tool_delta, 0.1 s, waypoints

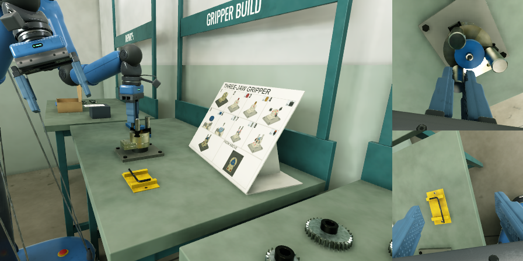R -285 66 511, 39 91 -15, -86 30 -42, 94. L -225 177 859, 0 100 0, -19 0 -98, 16. Base. Camera 305, 1 24 97, 100 -3 0

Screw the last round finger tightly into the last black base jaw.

R500500501500500499500 L500500500500500501509 B500500500
